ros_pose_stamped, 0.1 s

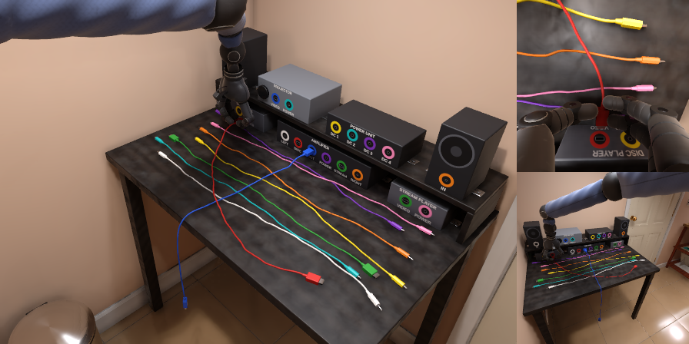R 854 -734 36, 11 -3 -99, 79 61 7, 9, tips 0 -19 158, 15 9 159, -15 18 160. Base. Camera -411 -650 775, 80 -10 -60, -12 -99 1
pose: {position: {x: 0.8536, y: -0.7341, z: 0.0363}, orientation: {x: 0.443, y: 0.895, z: 0.012, w: 0.054}}
gripper: {position: 0.0094}
thumb: {thumb_x: 0.0000, thumb_y: -0.0187, thumb_z: 0.1584}
index: {index_x: 0.0152, index_y: 0.0089, index_z: 0.1594}
middle: {middle_x: -0.0152, middle_y: 0.0175, middle_z: 0.1596}
base: {forward: 0.0000, left: 0.0000, turn_left: 0.000}

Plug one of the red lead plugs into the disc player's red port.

pose: {position: {x: 0.8547, y: -0.7356, z: 0.0362}, orientation: {x: 0.443, y: 0.895, z: 0.012, w: 0.054}}
gripper: {position: 0.0000}
thumb: {thumb_x: 0.0000, thumb_y: -0.0032, thumb_z: 0.1491}
index: {index_x: 0.0152, index_y: -0.0035, index_z: 0.1526}
middle: {middle_x: -0.0152, middle_y: 0.0043, middle_z: 0.1530}
